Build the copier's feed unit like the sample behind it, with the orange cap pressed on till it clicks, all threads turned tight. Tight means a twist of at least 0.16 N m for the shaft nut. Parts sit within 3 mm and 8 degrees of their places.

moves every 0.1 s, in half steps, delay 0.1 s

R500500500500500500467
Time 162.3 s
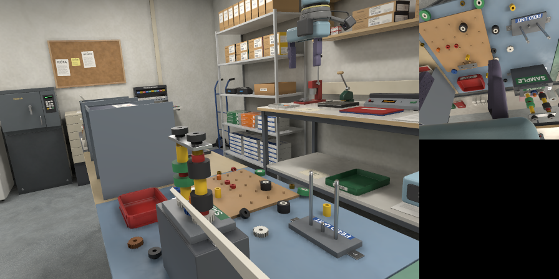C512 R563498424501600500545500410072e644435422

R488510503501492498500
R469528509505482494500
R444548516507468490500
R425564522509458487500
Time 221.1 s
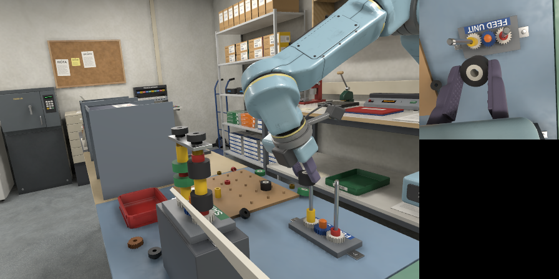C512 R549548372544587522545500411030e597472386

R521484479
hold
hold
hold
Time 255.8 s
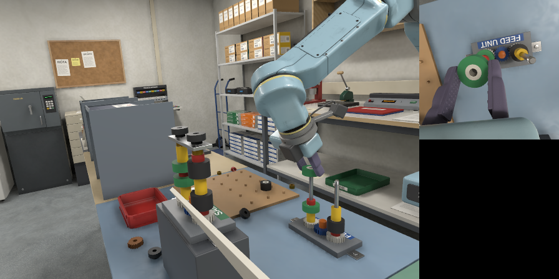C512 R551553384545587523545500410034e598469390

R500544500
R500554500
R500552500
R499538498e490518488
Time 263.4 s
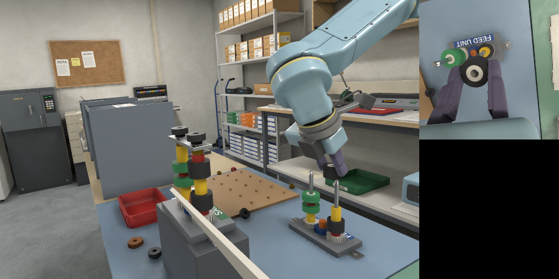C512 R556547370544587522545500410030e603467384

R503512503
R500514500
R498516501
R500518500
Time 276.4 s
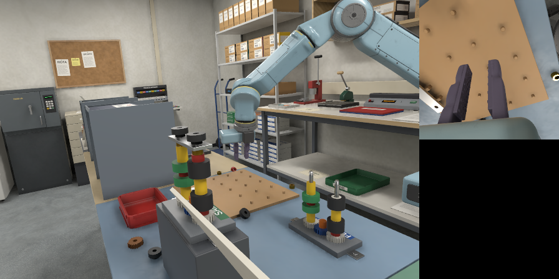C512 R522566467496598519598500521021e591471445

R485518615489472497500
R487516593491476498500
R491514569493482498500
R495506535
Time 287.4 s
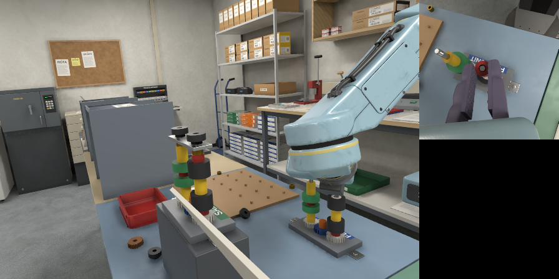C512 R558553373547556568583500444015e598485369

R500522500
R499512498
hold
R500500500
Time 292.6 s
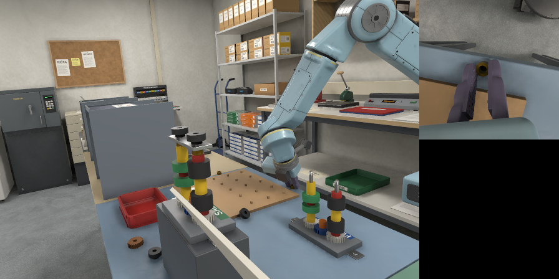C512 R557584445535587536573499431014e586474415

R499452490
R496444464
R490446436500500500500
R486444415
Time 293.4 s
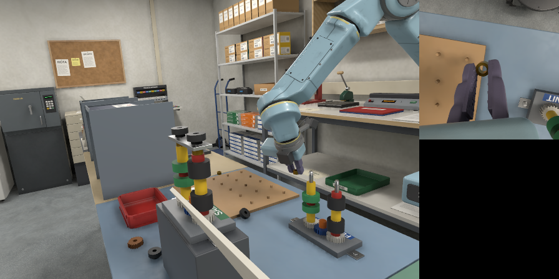C512 R553564422534587536573500431014e596464405

R484442401
R483446399
R485454398
R487470406
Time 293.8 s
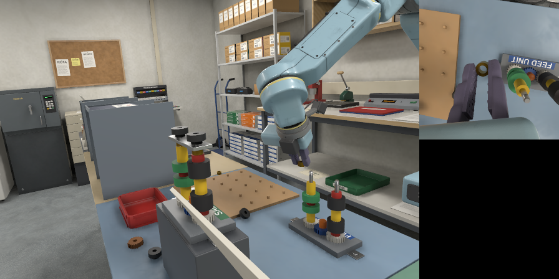C512 R549550397534587536573500431014e600464394

R489486426
R492496457
hold
hold
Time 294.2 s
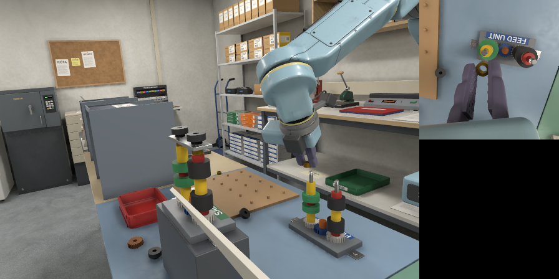C512 R547547384534587536573500431014e599467389

R501502502
R502502501
R512506511499500498500
R518512520
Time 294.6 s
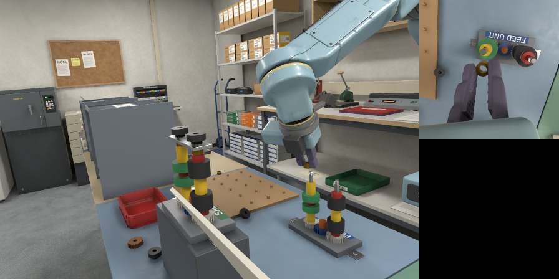C512 R548547384535587536573499431014e600467390

R516514518
R507512508
R501512502
R500514500
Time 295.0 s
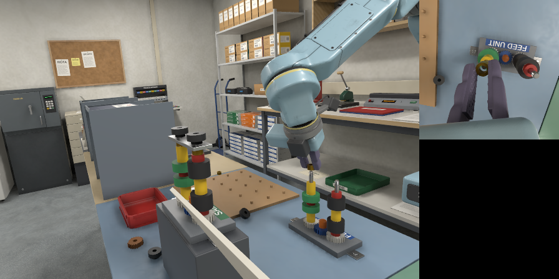C512 R550549387535587535573499431014e600466391

R500516500
R500516500
R500516500
R500516500
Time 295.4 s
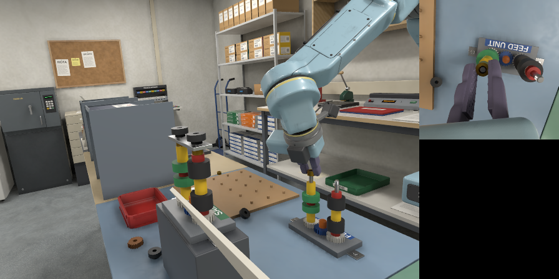C512 R550553387535587535572499431014e599467390

R500516500
R500514500
R500508500
hold
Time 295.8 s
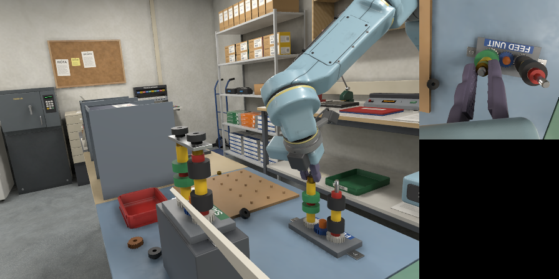C512 R550556387535587535573499431014e598468390

hold
R500500500500500500510
R500500500500500500505
hold
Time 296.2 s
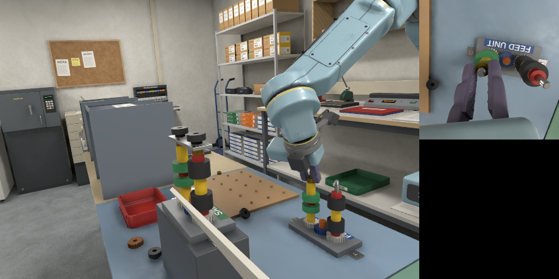C512 R550556387535587535573499431017e598468390

hold
hold
hold
R491484490
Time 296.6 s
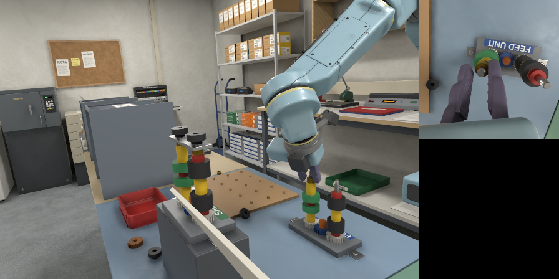C512 R550556387535587535573499431019e598468390

R481468485
R469468507500496500500
R460482541500492500503
R452504580500488500503
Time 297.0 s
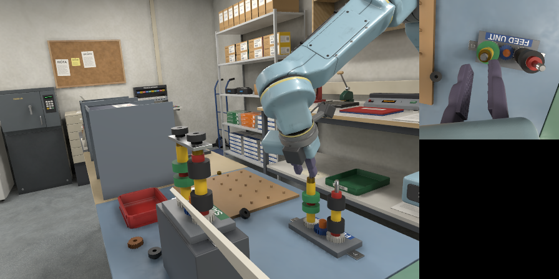C512 R547551386535587536573499432019e598469390

R451520604500484500503
R450528616500482500500
R452528616501482502500
R452528616501482502500
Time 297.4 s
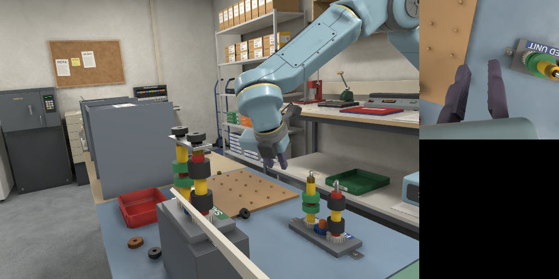C512 R536554407531587539580498440022e592472399

R452528616500482500500
R452528614500484500500
R452528614501484502500
R450528616501482502500
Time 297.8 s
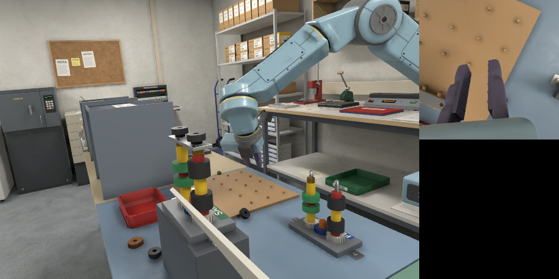C512 R526561431526587543587498451022e585477410

R452528616501482502500
R452528614501484502500
R452528614501484502500
R452528614501482502500
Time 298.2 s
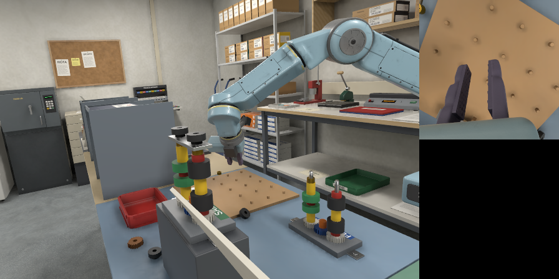C512 R516567457519587546593499463022e578486423

R453526611501482502500
R461522588501486502500
R472516562501490502500
R485508534
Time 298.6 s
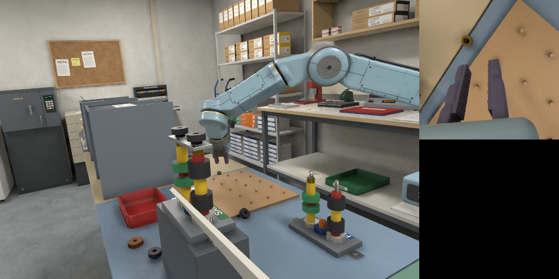C512 R506572479513587548597499474022e574499437

hold
hold
hold
R497516511
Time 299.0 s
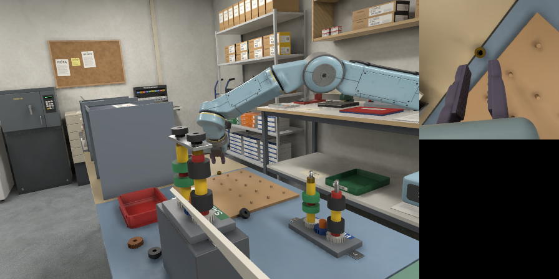C512 R504573484512587548597500476022e573502440

R497534524499500498500
R497544524
R498540513
R499532504
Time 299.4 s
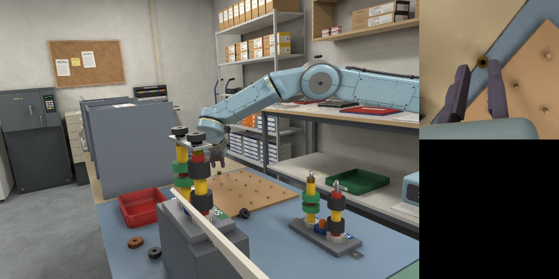C512 R504579488513587548597499476022e572507443

R501522502
R502512499
hold
hold
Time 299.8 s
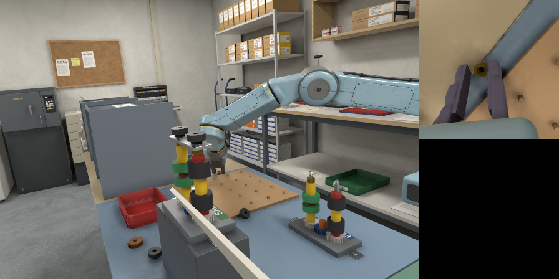C512 R504584488513587548597499476022e571511443

hold
R498500501500500500477
hold
hold
hold
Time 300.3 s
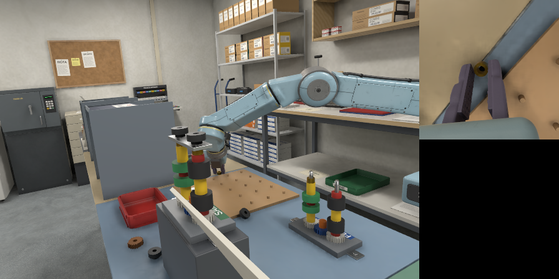C512 R504584488513587548597499476015e571511443

hold
hold
hold
hold
R503474495
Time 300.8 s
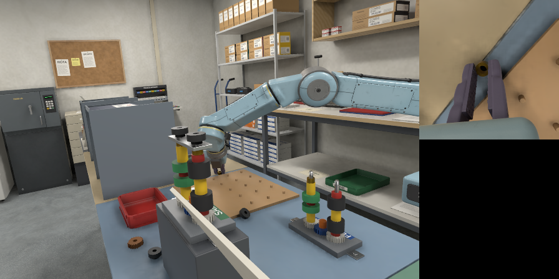C512 R504584488513587548597499476014e571511443

R508450485500502500500
R522444452500510500500
R534454417500518500500
R543456396502522499500
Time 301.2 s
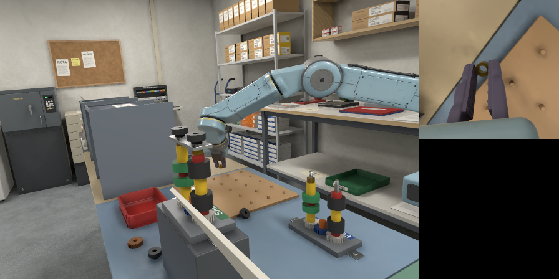C512 R506576484514587547596499473014e573503440

R547454391499524498500
R549456388499524498500
R548456386499524498500
R548456386500526500500
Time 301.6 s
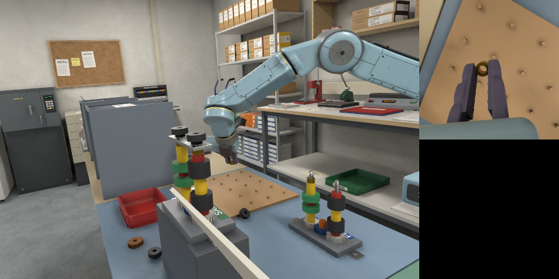C512 R517566458522587544590500456014e579485422

R548456386500526500500
R550454386499526498500
R550456384499524498500
R548458386499524498500
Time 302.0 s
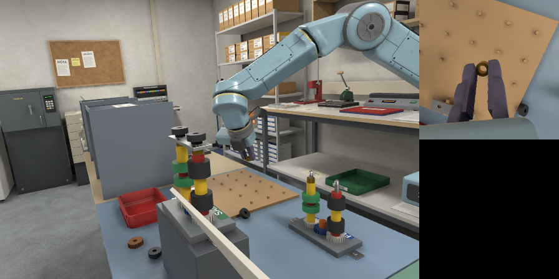C512 R526557436529587540581500441014e584477412

R548458384499526498500
R549462382499526498500
R549472382500526500500
R549484382500526500500
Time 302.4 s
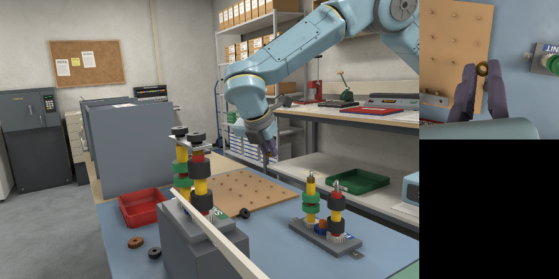C512 R536548411536587534569499428014e592471402

R550492379499524498500
R550500379499524498500
R548504384500524500500
R539506405498520501500
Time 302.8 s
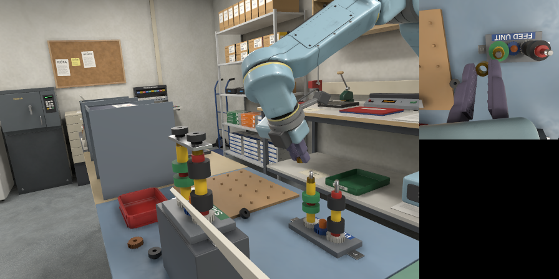C512 R548546383543587526553500415014e599469389

R529504429498514499500
R515502465499508498500
hold
hold
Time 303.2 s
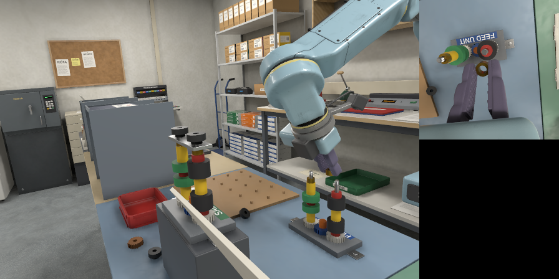C512 R553547370545586522545499411014e600469385

hold
R512506507499500502500
R525512514
R522512512
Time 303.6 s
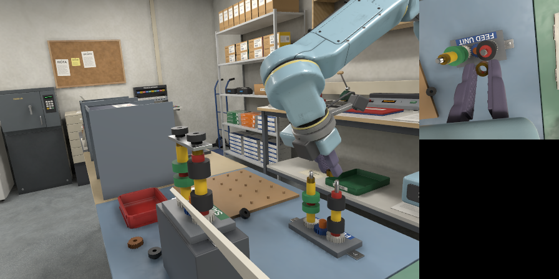C512 R554547371545587522545499411014e601468385

R510512505
R502512499
R500514500
R498516501
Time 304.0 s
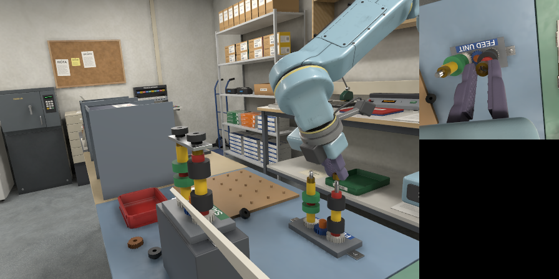C512 R557550372544587521545499410014e602467386

R498516501
R500516500
R500516500
R500522500
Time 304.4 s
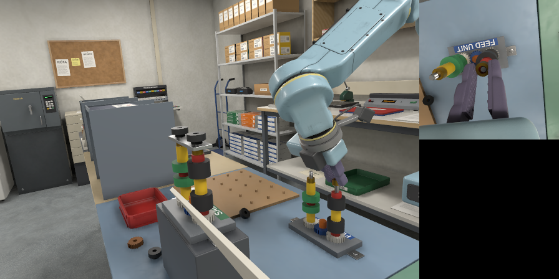C512 R557553372544587521545499410014e601468385

R500528500
R500528500
hold
hold
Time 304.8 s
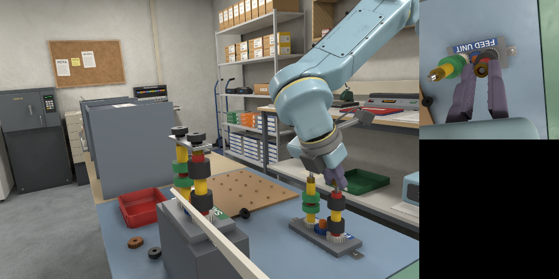C512 R557555372545587522544500410015e600469385

hold
hold
hold
R500500500500500500510
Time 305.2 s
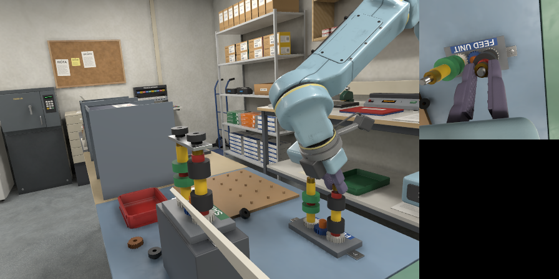C512 R557556372544587521545499411014e600469385

R500500500500500500505
hold
hold
hold
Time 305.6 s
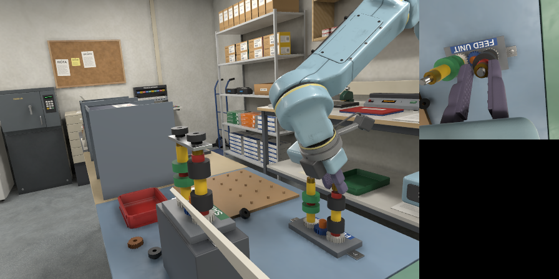C512 R557556372544587521545499410019e600469385

hold
R500500500
R499500498
R497496497
R492490494
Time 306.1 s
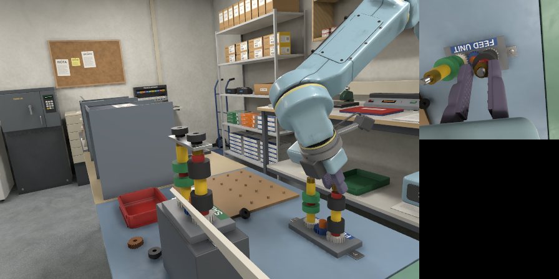C512 R557556372544587521545499410019e600469385

R483474490501498502500
R469462494499494502500
R451474518497480505500
R433496550496462507514
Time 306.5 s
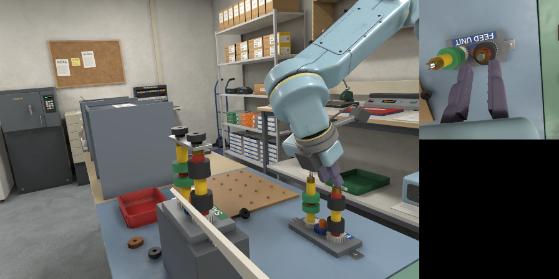C512 R552550371542588522548499412019e599470386

R425514572494450508500
R421522581492444509500
R421526585490444509500
R421526585490442509500
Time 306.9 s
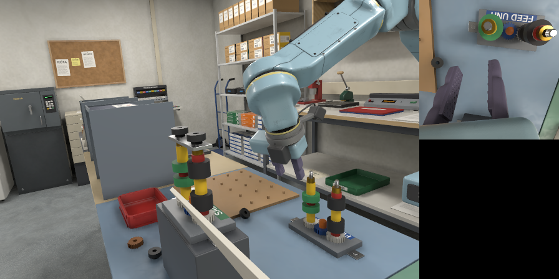C512 R538553384529591530573499432033e594473391

R421524585490442509500
R419524586490442507500
R419524586489442505500
R420526584487444504500
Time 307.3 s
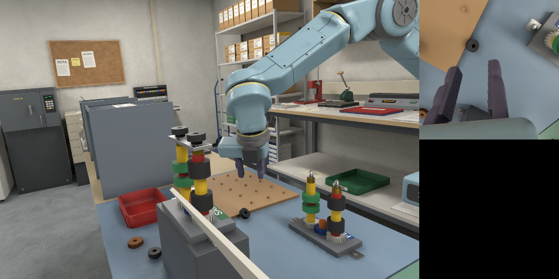C512 R521558403511594532595500469033e588476402

R419524586487444504500
R417526588488442501500
R419524586487442499500
R423524579489446499500
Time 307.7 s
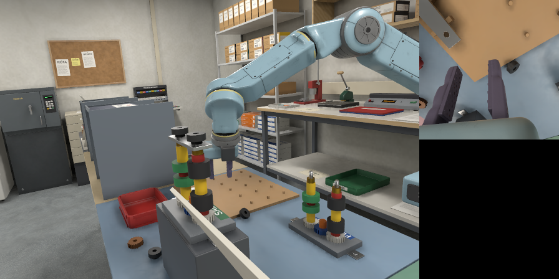C512 R503563421498597524599500511033e580484417

R436520566491456498500
R454516549494468500500
R476508526496484501500
R492502509
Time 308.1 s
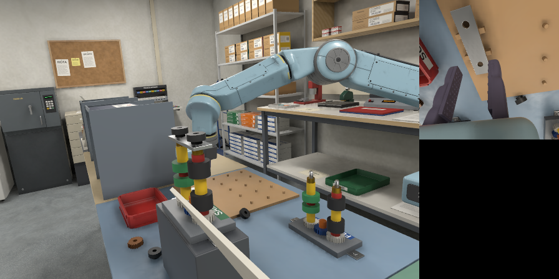C512 R489568436492598516590500544033e573499430

hold
R500500500500500500500
hold
R499502498
R497522497
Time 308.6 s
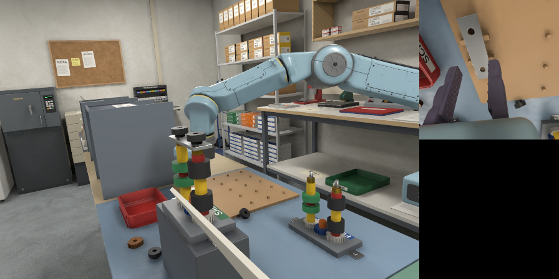C512 R489568436492599515590500544033e573499430

R495544497498498499500
R495552497
R496546499
R498536499
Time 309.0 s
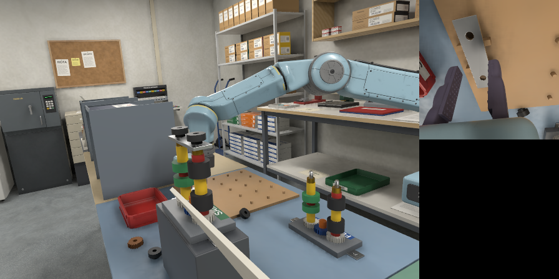C512 R488575436493599514589500545033e571504430

R499526498
R502514499
hold
hold
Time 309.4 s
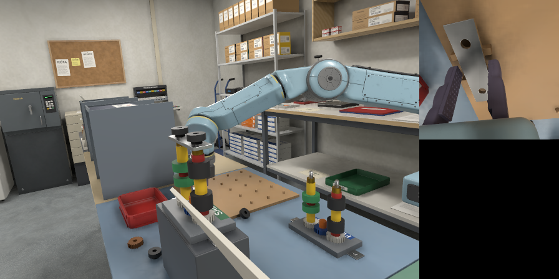C512 R488581435493599514589500545033e570507430

hold
R500500500500500500466
hold
hold
hold
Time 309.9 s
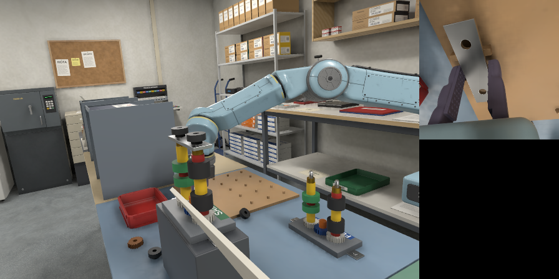C512 R488581435493599514589500545027e570507430

hold
hold
hold
hold
R501476498
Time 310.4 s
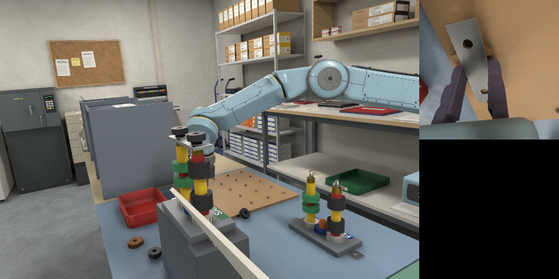C512 R488581435492599514589500545026e570507430

R510452491
R533448470
R555458447
R571460429
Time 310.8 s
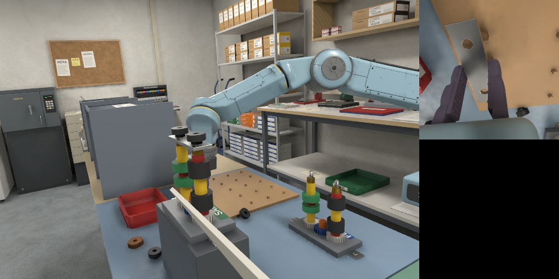C512 R493573431492599514589500545026e575493428

R580458425
R585458421
R585458419
R585460419500502500500
